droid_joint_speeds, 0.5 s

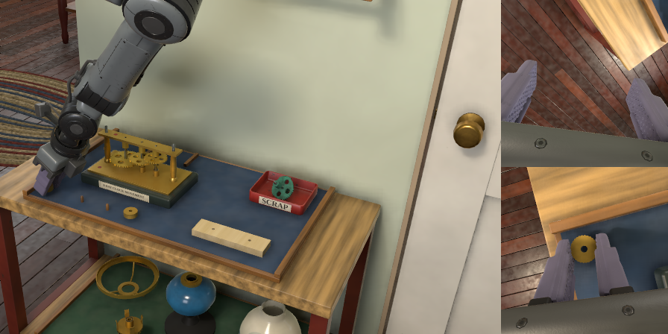R joints 40 62 -101 105 -19 -9 -148, 276 -210 34, 8 49 -87, 99 -17 0, 25. L joints 74 17 -94 99 -75 -14 -63, 393 -10 218, -2 -16 -99, -79 -60 11, 94. Torso joints 547. Base. Camera -637 -917 723, 83 26 -50, 33 -94 6

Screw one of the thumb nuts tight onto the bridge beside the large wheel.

[0.11, 0.22, 0.25, 0.49, -0.24, -0.75, 1.34, 1.00, 0.00, 0.00, 0.00, 0.00, 0.00, 0.00, 0.00, 0.00, 0.002, 0.000, 0.000, 0.000]
